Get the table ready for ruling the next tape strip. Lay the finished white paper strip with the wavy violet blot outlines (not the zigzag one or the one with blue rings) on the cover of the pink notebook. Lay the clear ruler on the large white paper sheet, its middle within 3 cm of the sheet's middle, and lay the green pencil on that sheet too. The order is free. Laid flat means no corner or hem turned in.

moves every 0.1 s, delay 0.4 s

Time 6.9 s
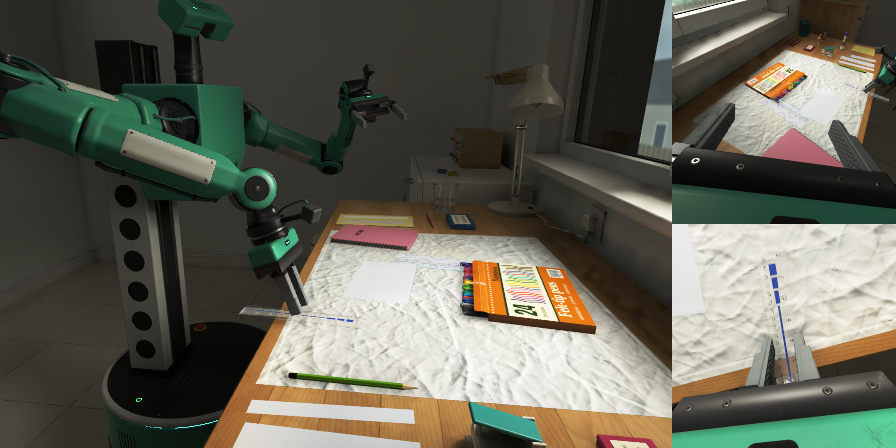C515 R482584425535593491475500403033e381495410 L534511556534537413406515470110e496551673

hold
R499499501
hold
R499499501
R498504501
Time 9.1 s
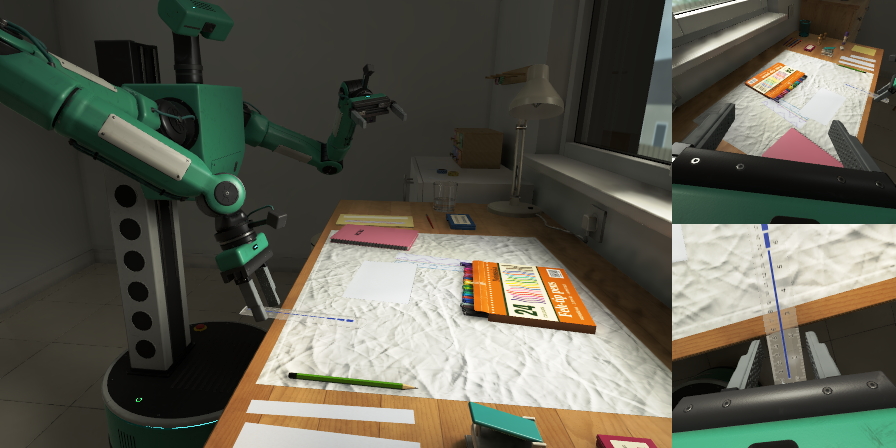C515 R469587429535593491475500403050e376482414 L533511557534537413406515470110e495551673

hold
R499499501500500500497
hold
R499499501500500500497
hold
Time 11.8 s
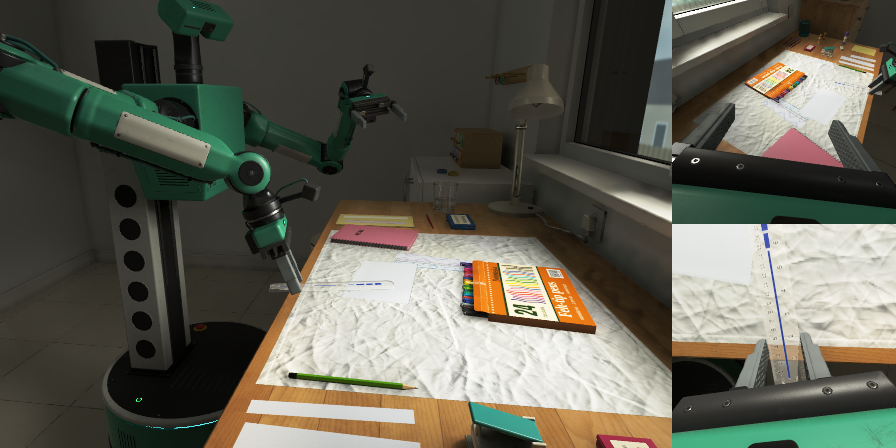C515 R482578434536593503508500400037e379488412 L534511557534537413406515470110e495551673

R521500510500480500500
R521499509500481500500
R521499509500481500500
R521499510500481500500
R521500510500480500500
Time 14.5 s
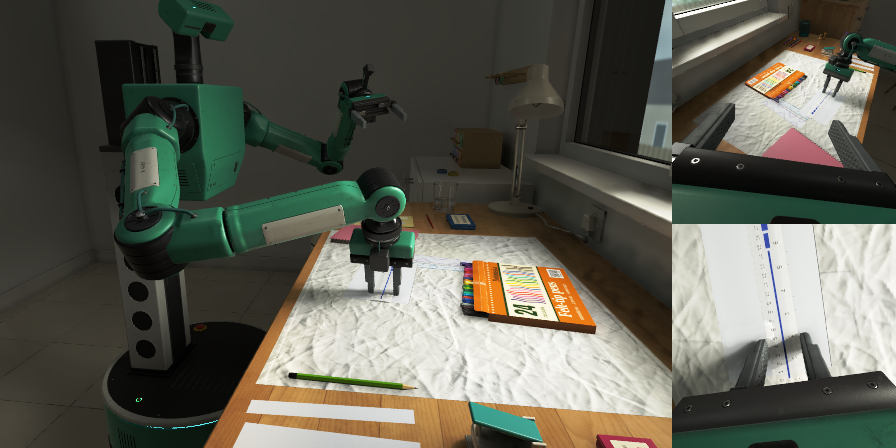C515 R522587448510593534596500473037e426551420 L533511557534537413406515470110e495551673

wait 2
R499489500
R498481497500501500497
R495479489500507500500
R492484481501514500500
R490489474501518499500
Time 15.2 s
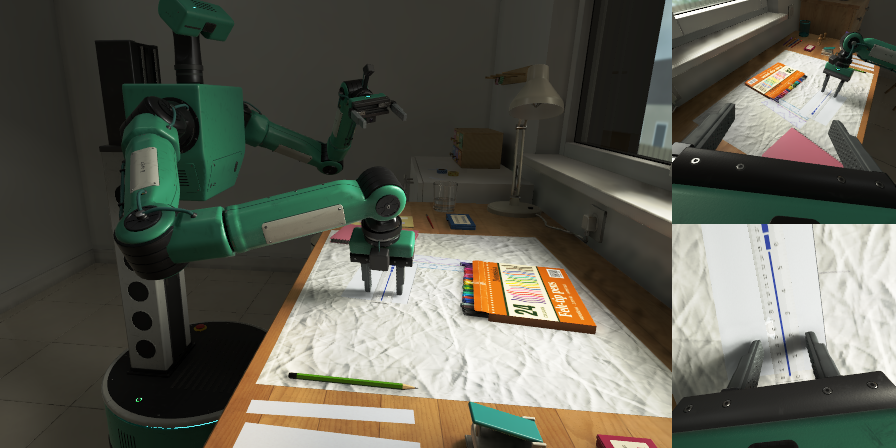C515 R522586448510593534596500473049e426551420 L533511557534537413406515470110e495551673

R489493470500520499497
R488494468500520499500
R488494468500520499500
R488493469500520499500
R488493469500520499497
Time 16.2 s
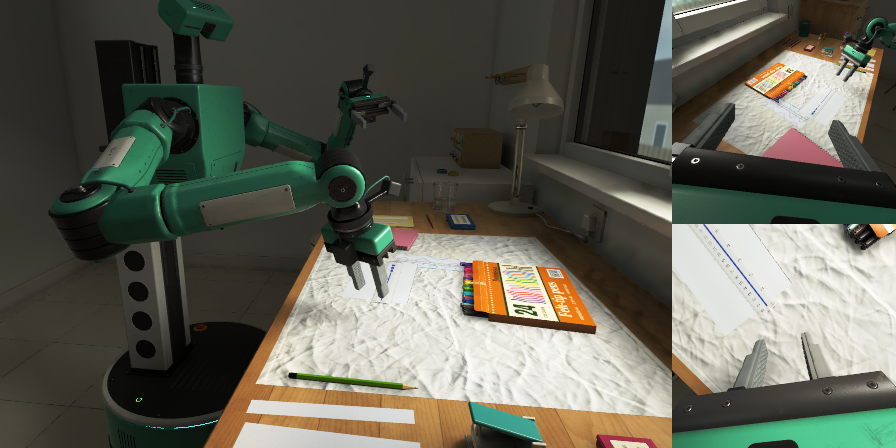C515 R513576423528593525570499428040e406539412 L533511557534537413406515470110e495551673

R487493468500520499496
R487492468500520499500
R487493468500520500500
R487494468500520500500
R487494468500520499496
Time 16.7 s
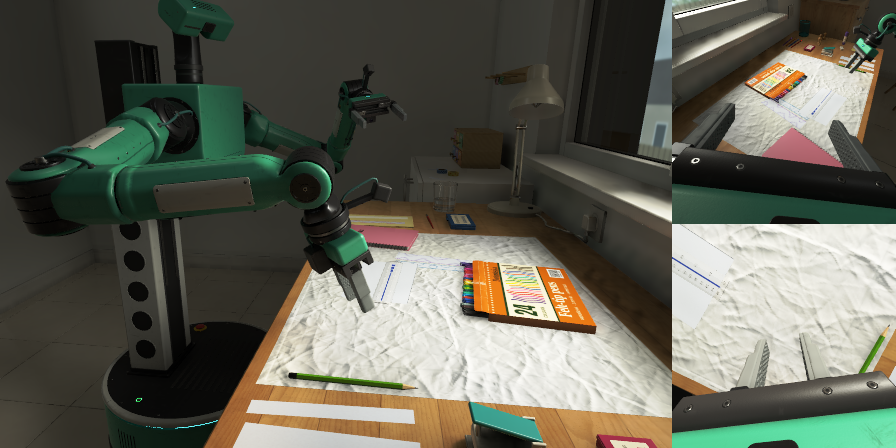C515 R507573406536592515540499408036e395529409 L533511557534537413406515470110e495551673

R487494469500519499500
R487493471500518499500
R490494478500514500500
R493496486499509500500
R496498493500505500500
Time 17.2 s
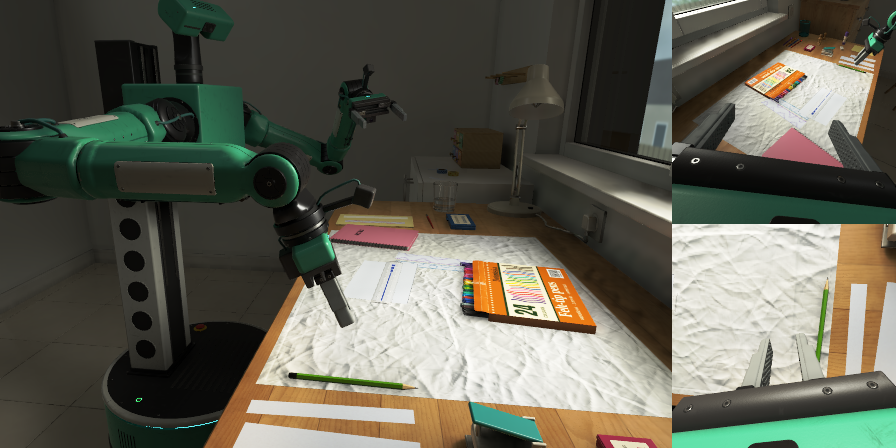C515 R501570389540592502505500400028e388517408 L534511557534537413406515470110e495551673

hold
hold
hold
R502505501
R505512500
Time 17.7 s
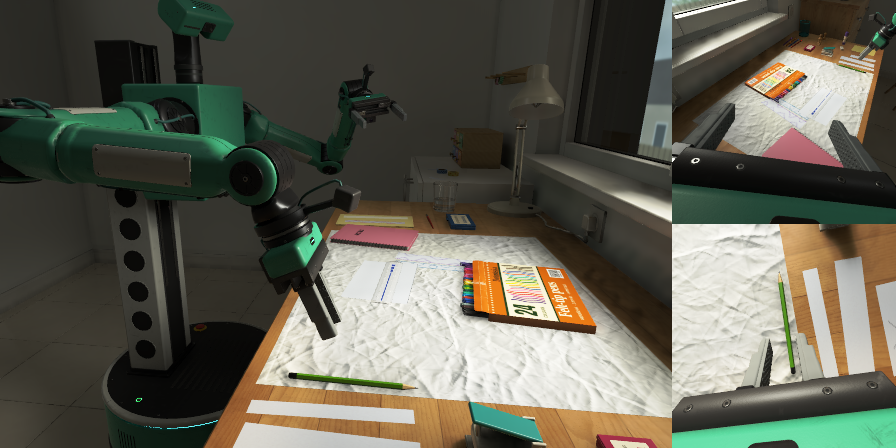C515 R497569379540591493483500401028e386511408 L534511557534537413406515470110e495551673

R510522499
R514527497
R515528497
R512524498
R507517500499501500500
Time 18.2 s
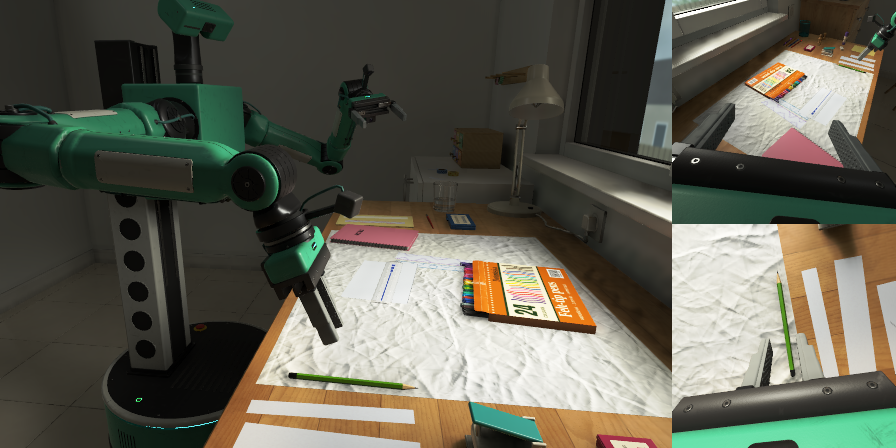C515 R498571378540592494483501401028e387514408 L533511557534537413406515470110e495551673

R503511500
R500508500
R499507500
R499504501
hold
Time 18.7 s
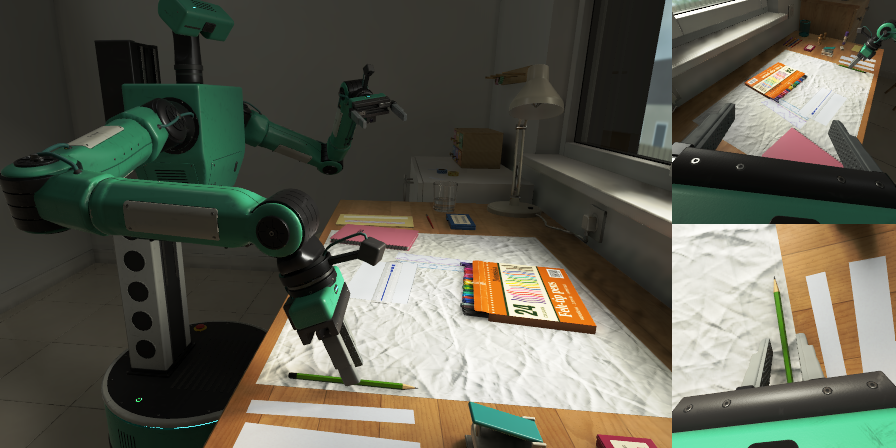C515 R504584377540592493483500402028e394529409 L534511557534537413406515470110e495551673

hold
R499501501
R499499501500500500496
R499498501
R499498501500500500496
hold
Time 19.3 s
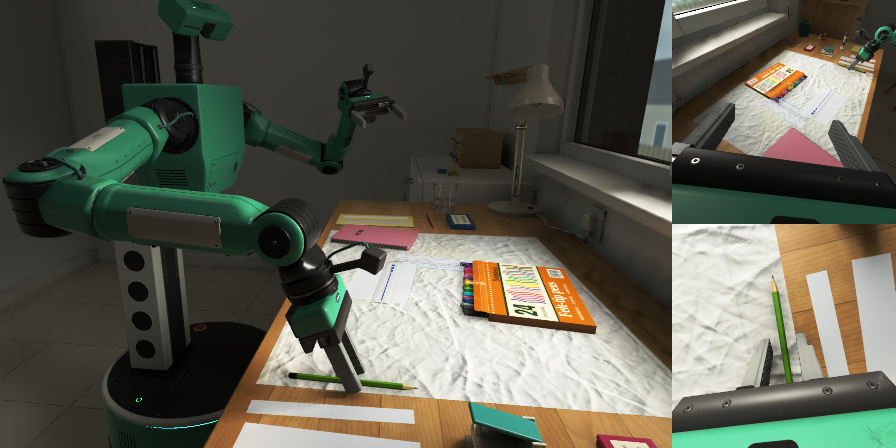C515 R505586376540591493482500402028e395531409 L533511557534537413406515470110e495551673

R499498501499500500496 L499499502
hold
R499498501500500500496
hold
R499499501500500500497
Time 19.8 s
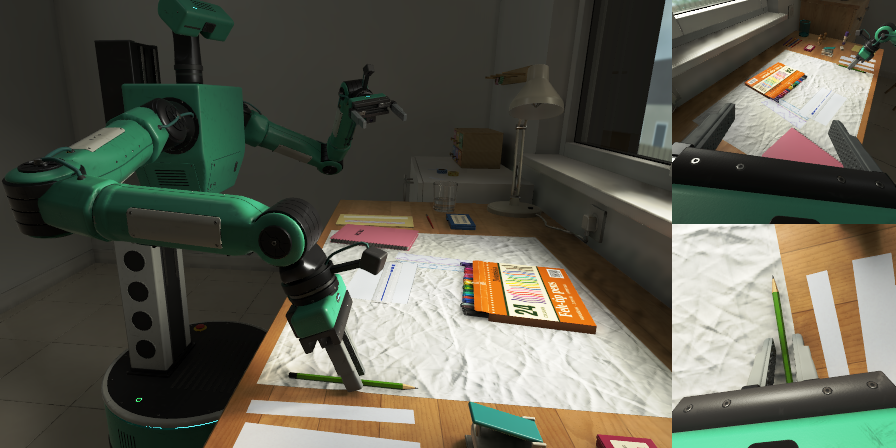C515 R505586376540591493482501402020e395530409 L534511557534537413406515470110e495551673

hold
R499498501500500500497
hold
hold
R499493501
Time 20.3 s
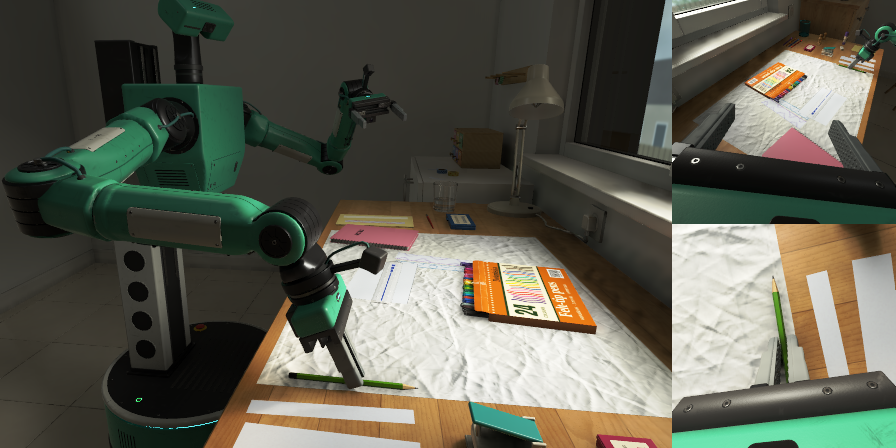C515 R505586376540591493482500402009e395530409 L534511557534537413406515470110e495551673

R499487502
R499480504
R500478507
R501480508
R501486507
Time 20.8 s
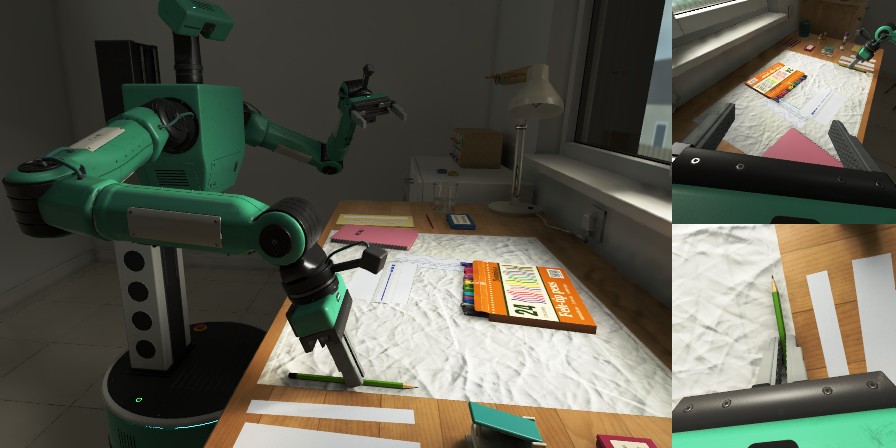C515 R505586376540592493482500402006e395530409 L534511557534537413406515470110e495551673

R500492504
hold
hold
R499498501
R499498502500499500500
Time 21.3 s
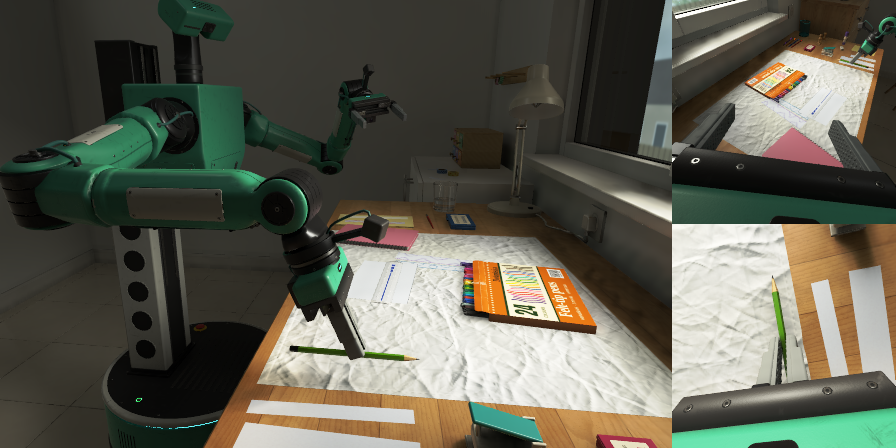C515 R506577379540591493482500402006e394527409 L534511557534537413406515470110e495551673

R500498507500496500500
R501499515500493500500
R503499526500489500500
R504499535500484500500
R504500540500481500500
R504500542500480500500
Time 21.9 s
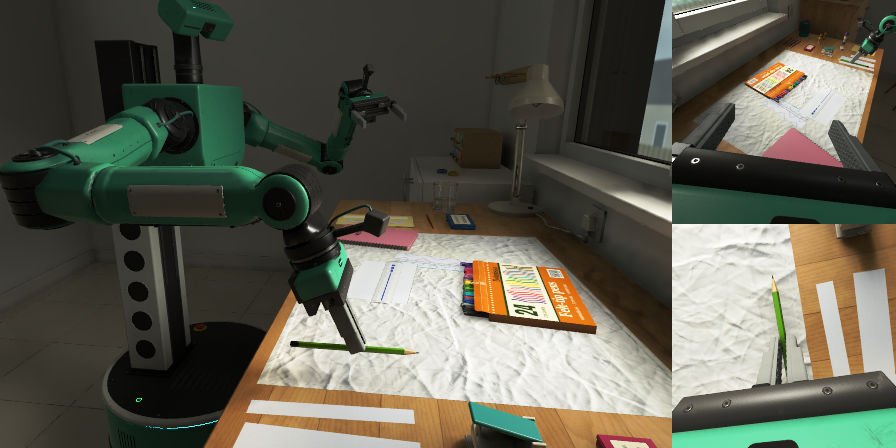C515 R506576381540592495486500401006e394527409 L534511557534537413406515470110e495551673

R504500542500480500500
R504500542500481500500
R504500542500481500500
R504500542500480499500
R503500542500480500500
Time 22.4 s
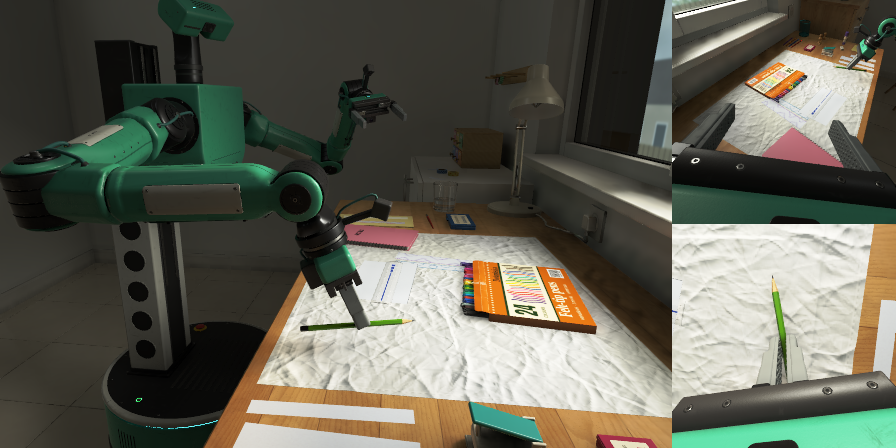C515 R508577400540592507516500401006e394528409 L534511557534537413406515470110e495551673

R503500542501480500500
R504499542501480500500
R504500542500480500500
R504500542500481500500
R503500542500481500500
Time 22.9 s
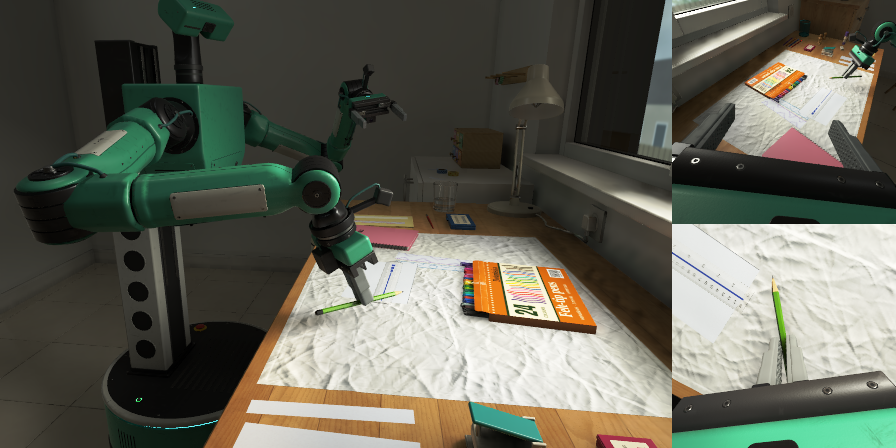C515 R511578421535592520549500413006e398533410 L533511557534537413406515470110e495551673

R503499542500480500500
R503499541500480500500
R503500541500480500500
R502501540500481500500
R502501538500481500500e527517514
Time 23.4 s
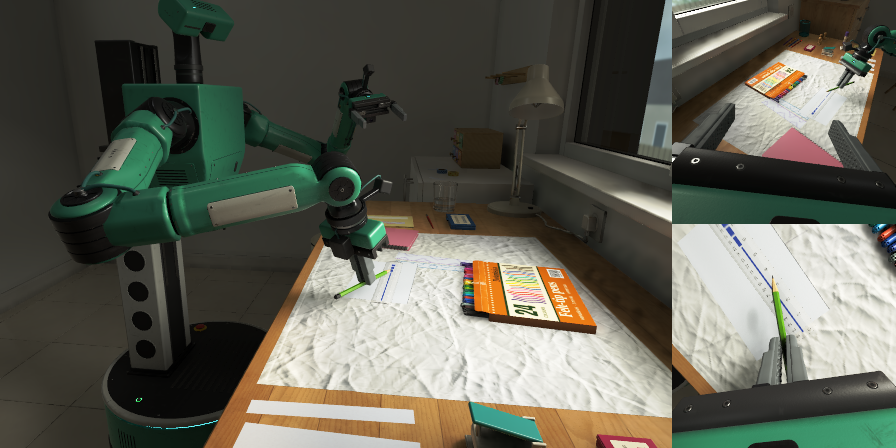C515 R513578443526591531576500435006e407541412 L534511557534537413406515470110e495551673

R502503534500482500500
R502509524500488500500
R500516513
R499516505
R499512502
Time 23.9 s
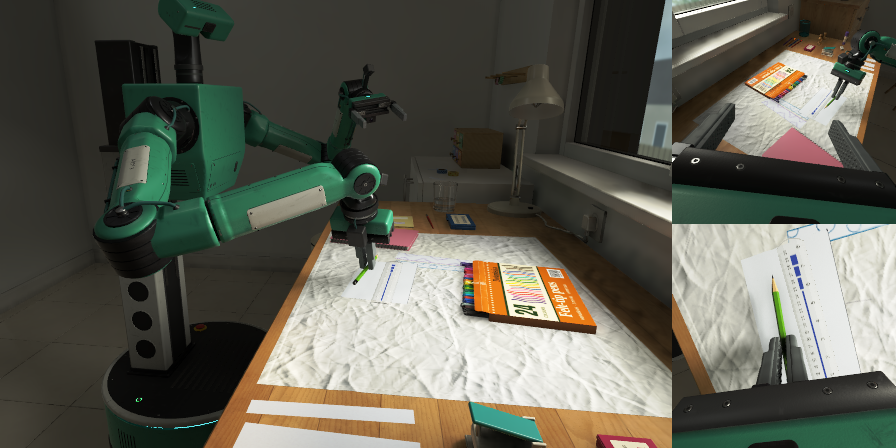C515 R515579463514591538594500466006e419549418 L534511557534537413406515470110e495551673

R500506501500500500500
hold
hold
R499498500
hold
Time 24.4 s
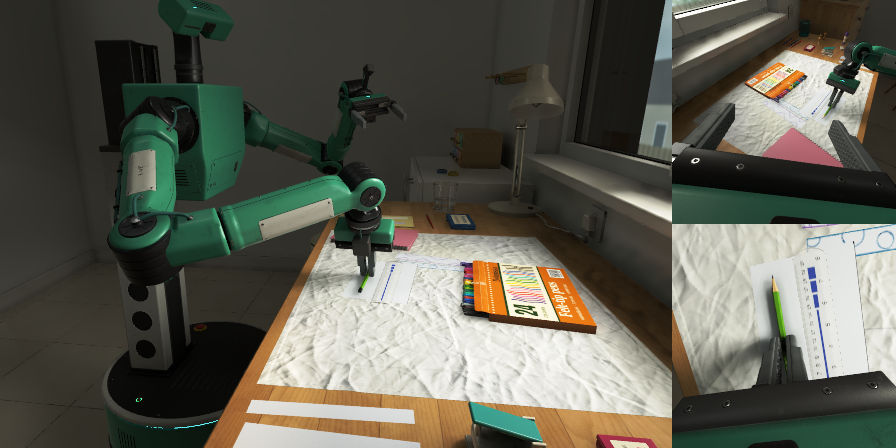C515 R515586468511591539596500473006e422553420 L533511557534537413406515470110e495551673

hold
R499499500500500500512
hold
hold
hold
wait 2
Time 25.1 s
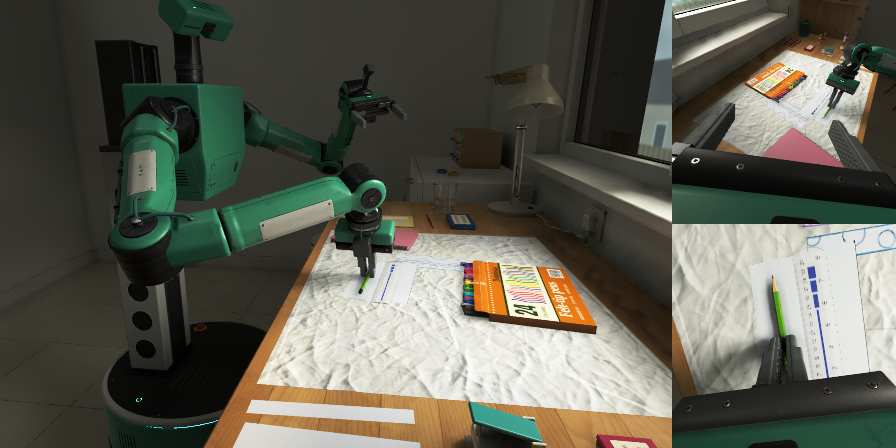C515 R516586468511591539596500473014e423553421 L534511557534537413406515470110e495551673

R500490501
R503481503500500500505
R517476508500501500500
R532477515500502500506
R543480520
R547483522499502500506
R548485522
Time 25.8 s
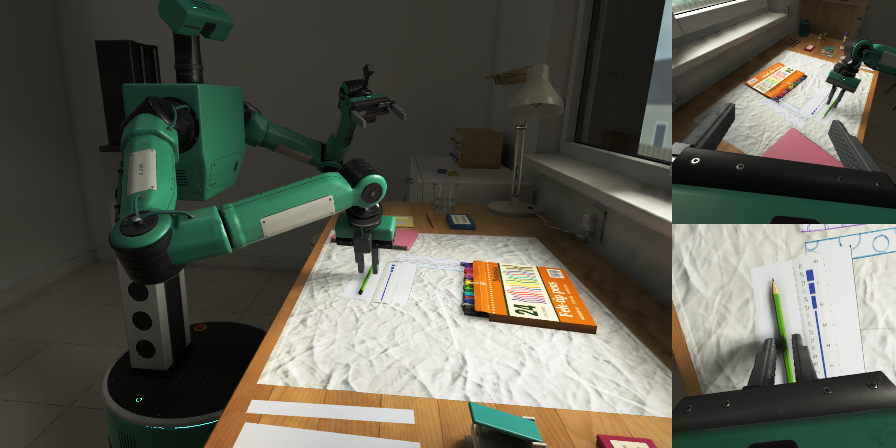C515 R516583468511591539596500473024e424553420 L534511557534537413406515470110e495551673

R548485522500502499506
R547486521500502499500
R543487519
R532489514499502500500
R522492510
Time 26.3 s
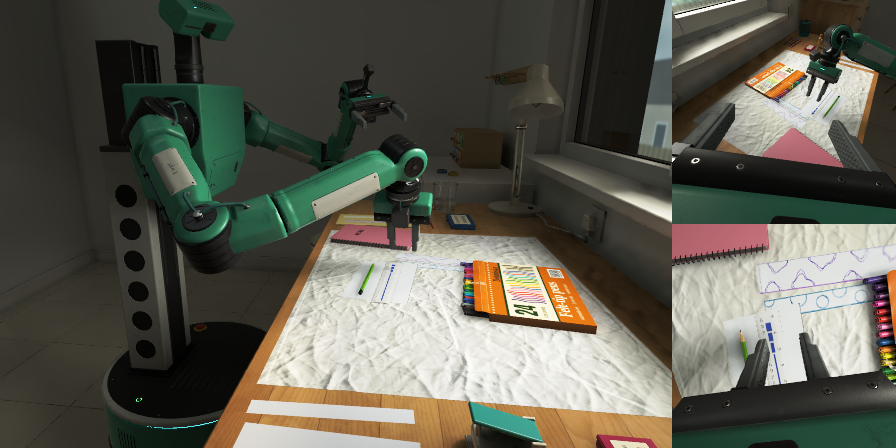C515 R538574476511592539595501470036e447552431 L534511557534537413406515470110e495551673

R510496505500501499500
R503499502500500499503
hold
hold
hold
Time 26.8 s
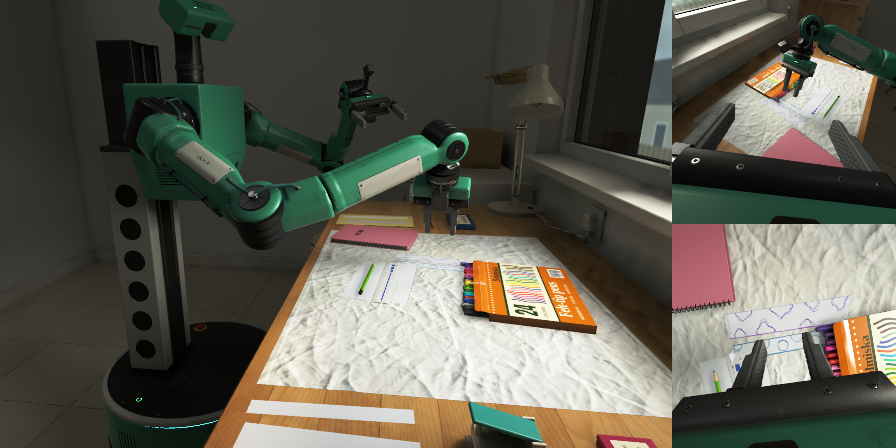C515 R558568485512592538595501467042e465546444 L534511557534537413406515470110e495551673

hold
hold
hold
R499499499
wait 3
R500505504
R501512508
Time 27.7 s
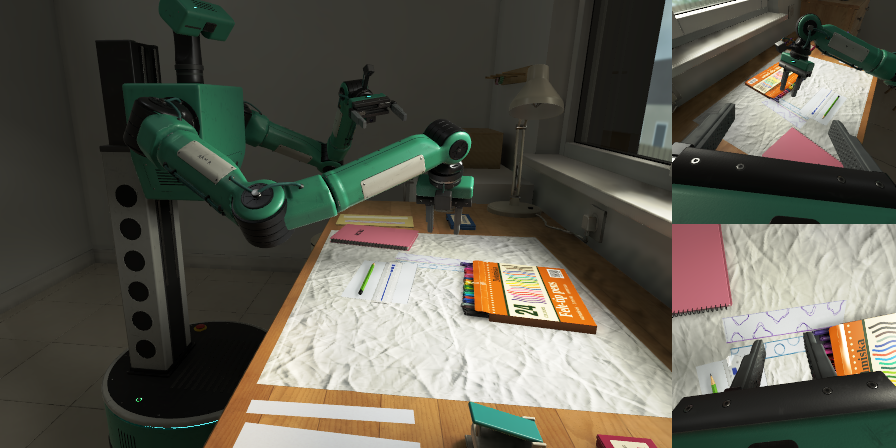C515 R559568485513592538595500467045e466546445 L534511557534537413406515470110e495551673

R503521513e503513511
R505526516
R505528518
R504524515
R502518510
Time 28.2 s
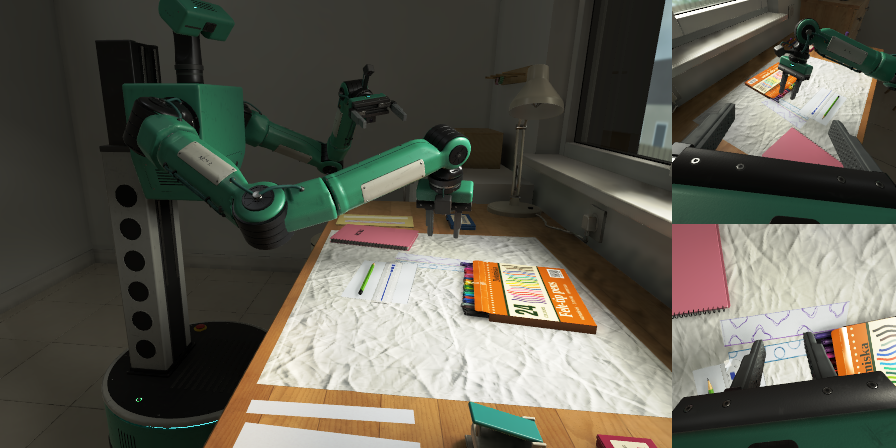C515 R559572487513592538595500467045e466547445 L534511557534537413406515470110e495551673

R501513506
R500509502
R499508501
R499504500
hold
